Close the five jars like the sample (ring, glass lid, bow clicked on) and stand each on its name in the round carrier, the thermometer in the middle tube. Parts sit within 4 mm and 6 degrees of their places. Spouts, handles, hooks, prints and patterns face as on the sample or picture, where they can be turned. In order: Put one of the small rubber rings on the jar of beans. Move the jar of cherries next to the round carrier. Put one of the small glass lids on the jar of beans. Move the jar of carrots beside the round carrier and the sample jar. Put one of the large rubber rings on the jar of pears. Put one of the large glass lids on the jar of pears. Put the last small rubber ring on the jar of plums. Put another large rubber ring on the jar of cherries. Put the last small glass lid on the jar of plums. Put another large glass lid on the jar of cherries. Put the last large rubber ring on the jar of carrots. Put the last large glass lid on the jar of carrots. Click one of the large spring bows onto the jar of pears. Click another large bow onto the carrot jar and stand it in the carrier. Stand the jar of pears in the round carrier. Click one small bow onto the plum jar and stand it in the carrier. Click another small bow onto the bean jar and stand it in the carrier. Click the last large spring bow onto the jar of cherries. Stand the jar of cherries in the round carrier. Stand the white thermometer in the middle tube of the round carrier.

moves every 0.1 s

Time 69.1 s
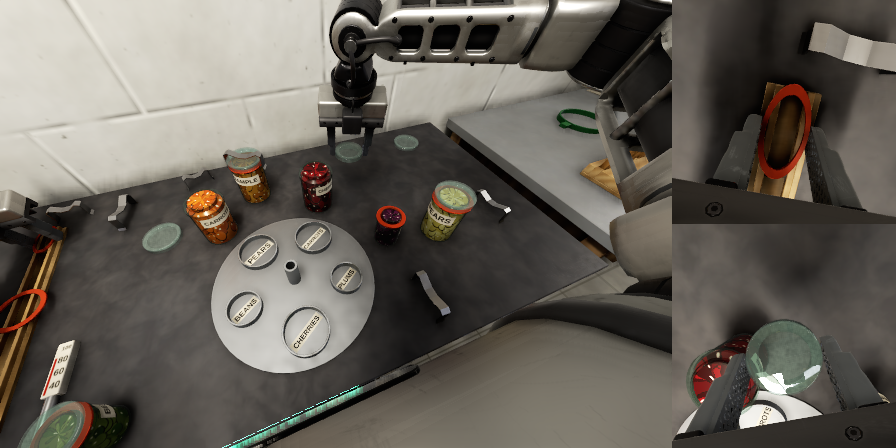C551 R508571358500598522600500498057e577514324 L346602322491598519591500542036e381535248 E480552

R530505454499515500500e530498487
R530509454499515499500e528500487
R529512455499515499500e526503487
R528512456499514500500e525505486
R524510463499512500500
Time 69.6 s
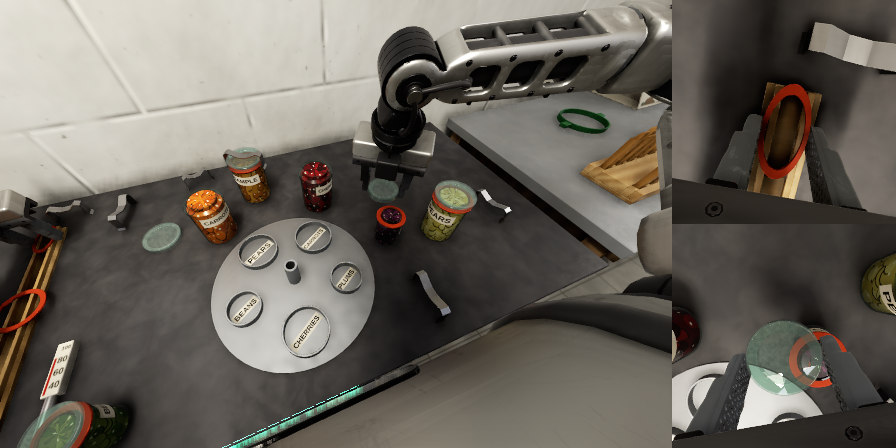C551 R524576334506598520596500471057e593515317 L346601322491598519591500542036e381535248 E480552

R518507473499509500500
R510505485499505499500
hold
R500500499500500500500
R499500500
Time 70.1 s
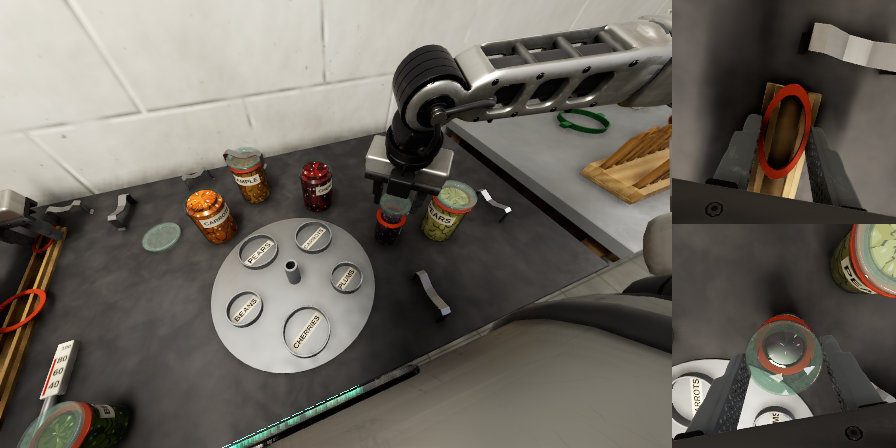C551 R529578326508598519593500463057e597517314 L346601322491598519591500542036e381535248 E480552

hold
R499507500
R500515500
R500517500
R500514500500500500513
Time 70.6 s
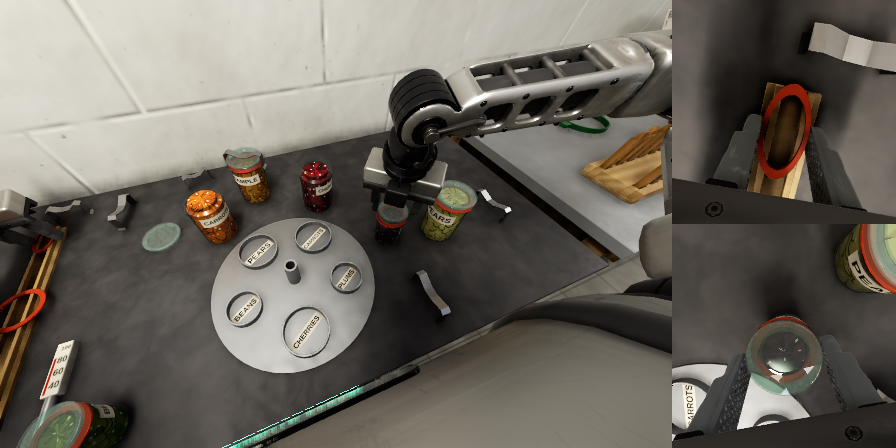C551 R529583326508598519593500463057e596519315 L346601322491598519591500542036e381535248 E480552

R500508500
R500503500
hold
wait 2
R501487503 L502486500
R502475507 L506473501
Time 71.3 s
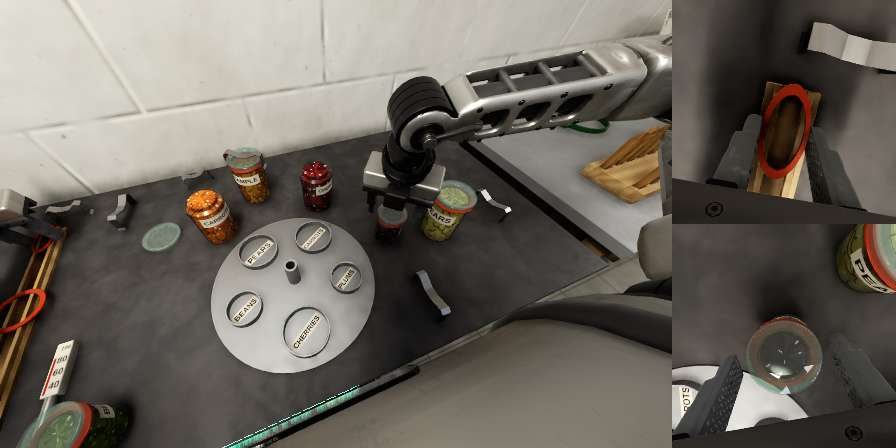C551 R529583326508598519593500463070e596519315 L346599322491598519591500542036e381534247 E480552

R506468519501498500500 L520467504
R510468532502496499520 L535470507499499500500
R514478543503495499500e507493493 L546476510e497485497
R516492549503495499500e506498495 L551483510500499500500e500487501
R517504552504494499500e503504498 L553487511500498500500
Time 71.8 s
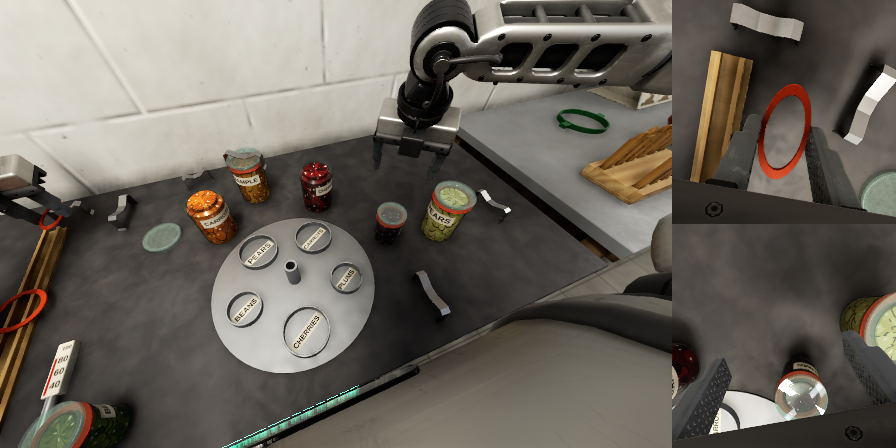C551 R534571342507597523595500468090e600516312 L362586326490598519590501543036e379526245 E480552

R517511552504494499500e501505500 L553487511
R516514551504494499500 L554487511500499499500
R516516550504494499500 L554487511500499499500
R516517550504494499500 L553487511
R516517551504494499500 L553486511500499500500
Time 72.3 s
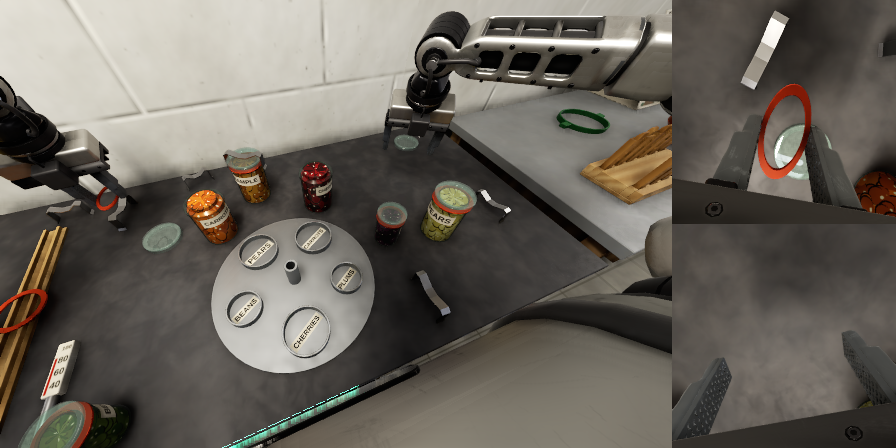C551 R544578372506595530598500480090e599519313 L394578332490598519589500545036e383522252 E480552

R515517550504494499500 L553486511500498500500
R515517550504494499500 L553487511
R515517551504494500500 L553487511500499499500
R515517551504494500500 L553488511500499499500
R514517550504494500500 L554489511500499500500
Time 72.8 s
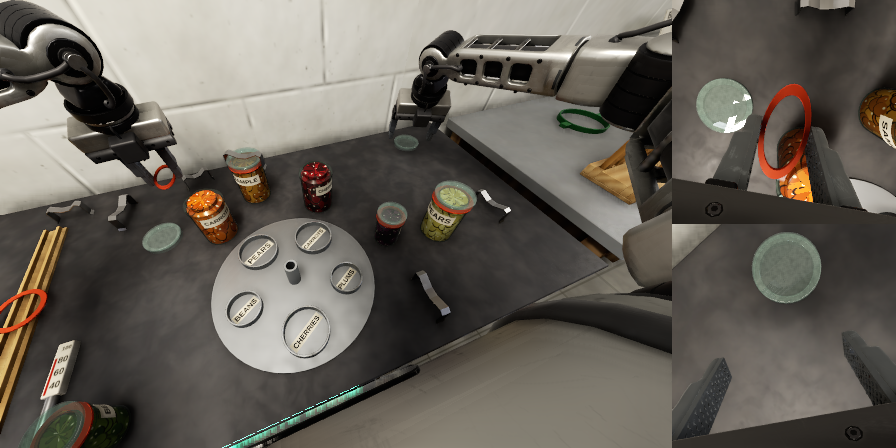C551 R553586399503593536600500491090e589524320 L423571338490598518588500547036e393519265 E480552

R513516547504495500500 L554490511500499500500e530490528
R511513539504496500500 L554493511500499500500
R507510528503497499500 L554496511500499500500
R503506515 L554499511500498499500
R500503504501499500500 L555500511
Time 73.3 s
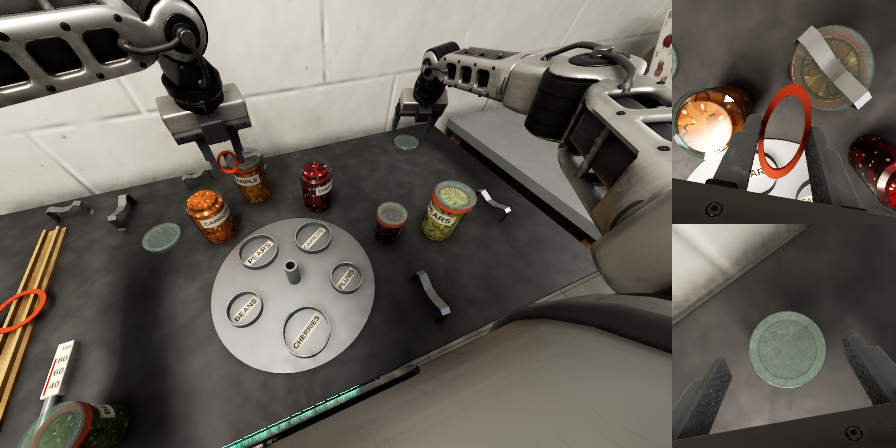C551 R558592417501592540600500498090e575531326 L450567343489598518587501549036e411515280 E480552

L555502511500499500500
R500500500 L555504511
L554507511501499500500
L551509511
L541509509501499500500
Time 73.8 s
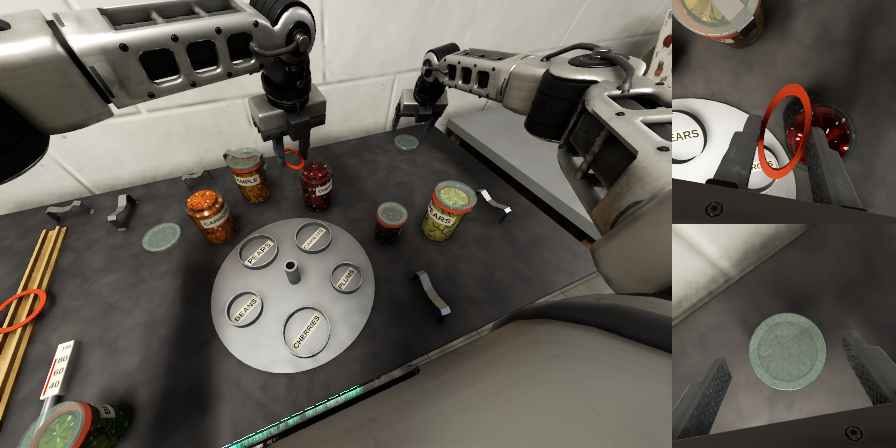C551 R558592417501591541600500498090e576531326 L480570349489598518586500551036e437517290 E480552

L529508506
L515504503
L504501501
hold
hold
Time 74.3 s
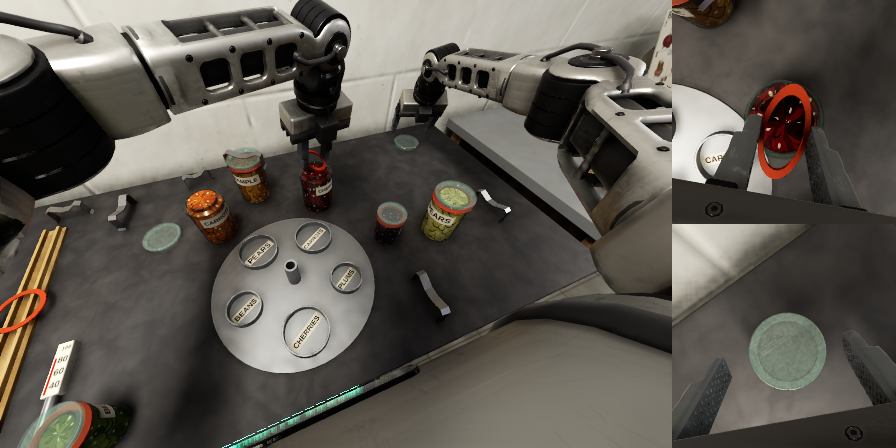C551 R558592417501591541600500498090e576531326 L490572352489598518585500552036e446519291 E480552

R500512500 L501507501
R500523500 L501513503499499499500
R499526501499500500500 L501511503
R500520501 L500504501500500500540
R500512499 L500500499500501500540
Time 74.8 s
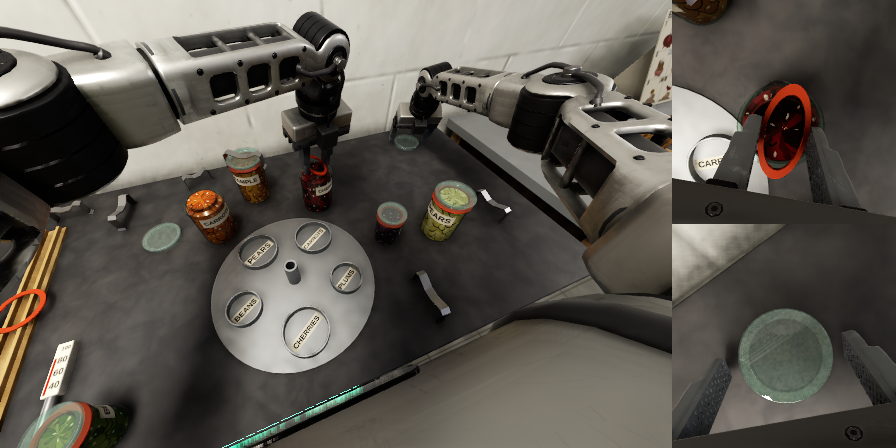C551 R558601417501592540600500498090e572536326 L491576352490598517585500553036e447521291 E480552

L500499499500500500540
R500500500 L500499500500500500540
L500500500500500500540
L500500500500500500519
hold
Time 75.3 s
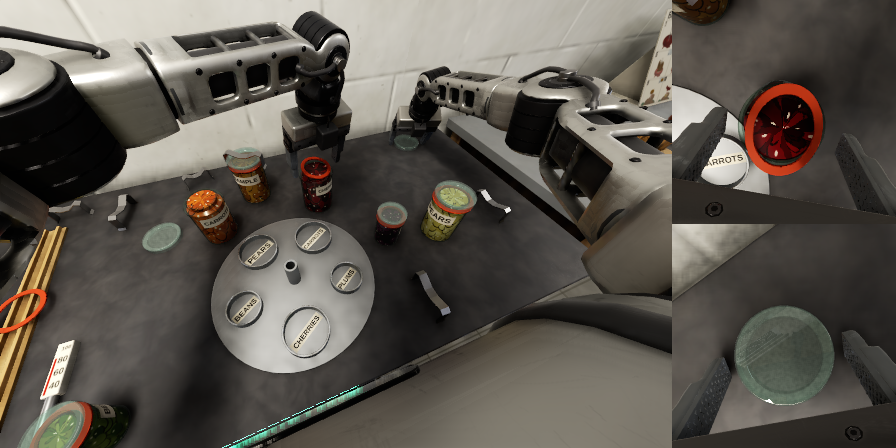C551 R558603417501592540600500498090e572536326 L491576352490598517585500552088e446521291 E480552

hold
R500500500500500500476
hold
hold
hold
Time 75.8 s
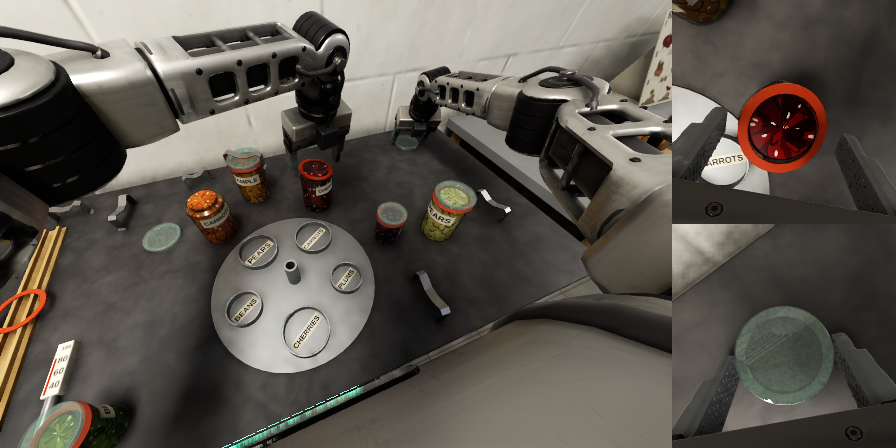C551 R558603417501592540600500498075e572536326 L491576352489598517585500552088e446521291 E480552

hold
hold
hold
hold
L500497500
L500495500
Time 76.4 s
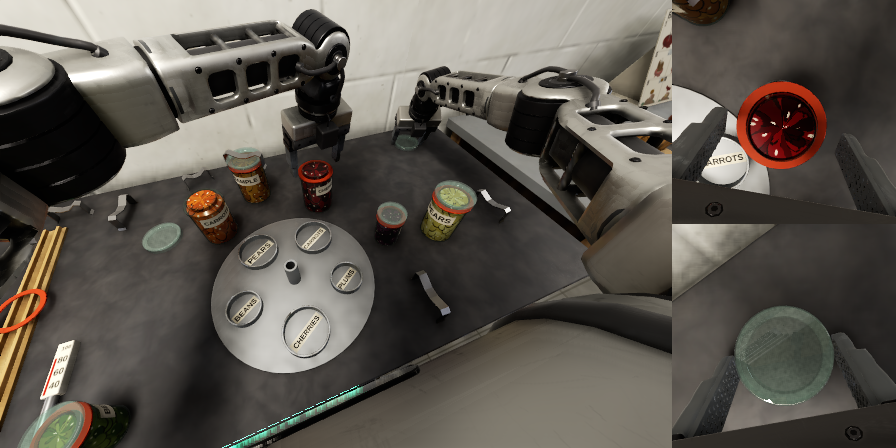C551 R558603417501592540600500498075e572536326 L491575352489598517585500552088e446521291 E480552

L500494500
L500494500
hold
hold
hold
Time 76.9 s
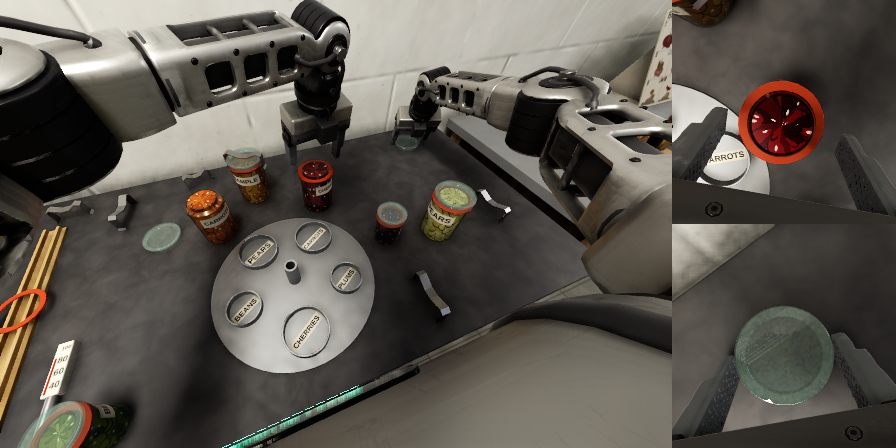C551 R558603417501592540600500498075e572536326 L491573352489598517585500552088e446519291 E480552

R496490496 L488497494
R490479491500499500500 L475494487499501499500
R479474481500498500500 L462494480
R471476472500498500500e524477492 L455498476498501499503
R467478467500498500500e519479493 L451500474497501499500
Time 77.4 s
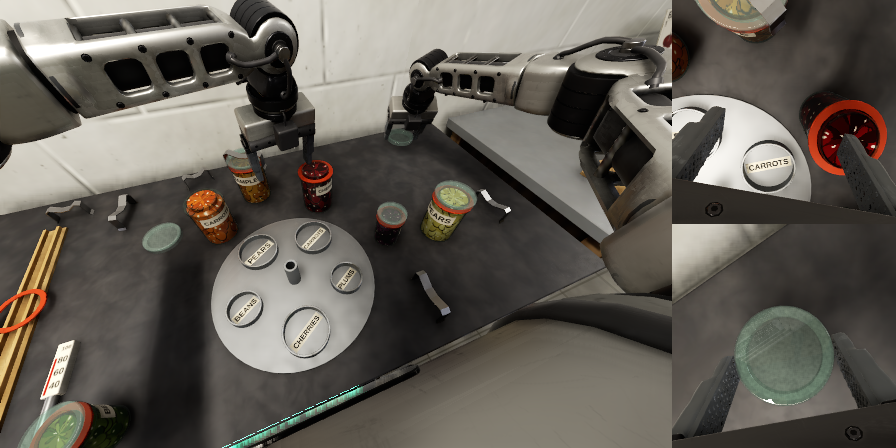C551 R548592408500591541600500501075e581528324 L473572343491598516586500551091e427517287 E480552

R465480466500497500500e513482494 L450500473497501499500
R464481466500497500500 L450501473498502499500
R465482465499497500500 L451500474498502499500
R465481465499497500500 L451500474497501499500
R465482466 L451500473497501499500
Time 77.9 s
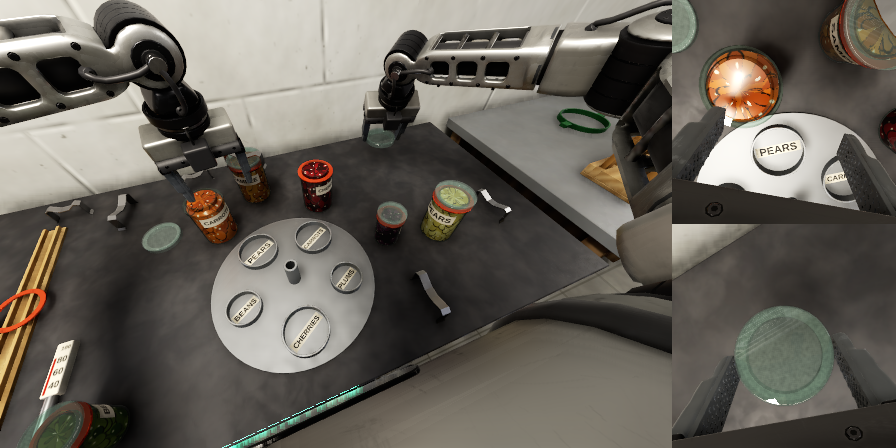C551 R529582389498591541600500506075e585520322 L446571329494599512587500549091e401518273 E480552

R464482467500498501500 L450501473497501499500
R464481466500497501500 L450500474498501499500e467499461
R464481466500497500500 L451501474498501499500
R464483466500497500500 L451501474497502499500
R463487465499497500500e482488505 L451505474
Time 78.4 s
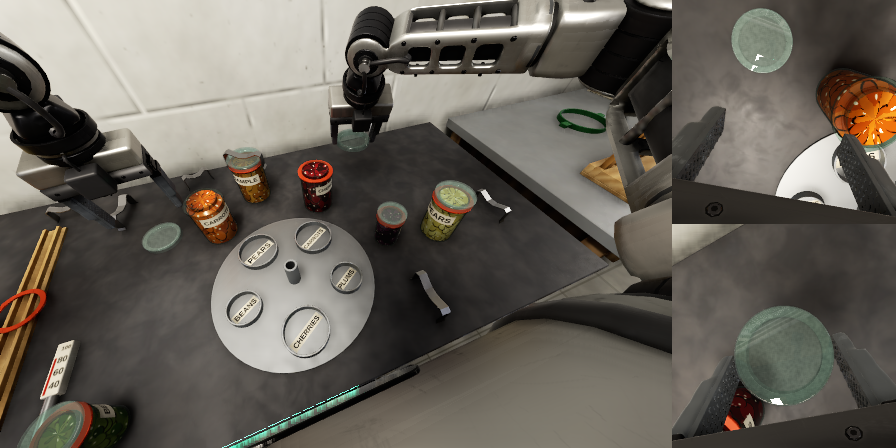C551 R509572371496591541599500511075e580515323 L419572314496600508589500546091e383519252 E480552

R464491464499497500500 L451509474498501500500
R464494464500497500500 L452513474498501499500
R465497466500497500500 L453516475497501499500
R471498473500498500500 L453517476497501500500
R480499481 L453517475498502500500
